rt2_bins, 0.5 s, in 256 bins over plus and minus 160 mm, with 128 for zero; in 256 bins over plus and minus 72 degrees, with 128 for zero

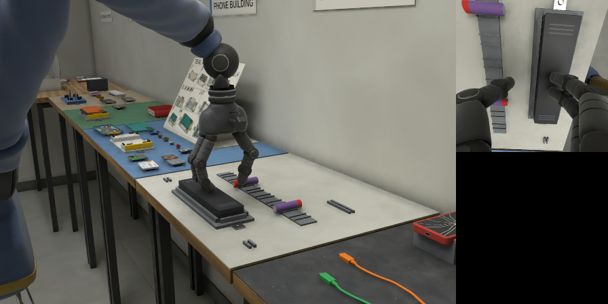R 543 -423 55, 0 0 -100, -99 11 0, 63, tips 0 -44 177, 15 42 177, -15 42 177. Base. Camera -19 -1338 402, 51 82 -25, 84 -54 -3

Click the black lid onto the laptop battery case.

0 129 128 122 128 128 128 150 128 128 128 128 128 128 128 128 128 128 128 128
